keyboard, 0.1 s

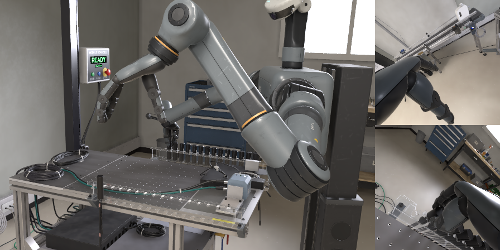R -77 515 1905, 1 100 -1, 35 0 94, 17, tips 16 28 123, 25 63 125, 6 62 124, -14 43 56. L -108 156 786, 0 100 0, 100 0 -3, 96, tips 17 13 122, 29 -106 123, 6 -107 125, -18 -107 121. Base. Camera 570, 1 21 98, 100 -3 0

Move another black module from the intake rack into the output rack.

R> x15 thumb 0 -7 2 index 0 4 1 middle 0 4 1
